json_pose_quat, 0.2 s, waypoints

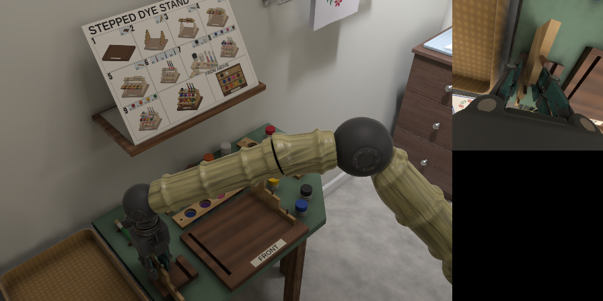R 830 74 74, 0 0 -100, -33 -94 0, 29. Base. Camera 315 522 976, 42 -65 -63, -86 -51 -4
{"arm": {"position": [0.830, 0.074, 0.074], "rotation": [0.000, -0.986, 0.168, 0.002], "gripper": 0.029}, "base": [0.000, 0.000, 0.000]}

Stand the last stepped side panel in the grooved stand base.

{"arm": {"position": [0.829, 0.074, 0.073], "rotation": [0.001, -0.986, 0.168, 0.001]}}
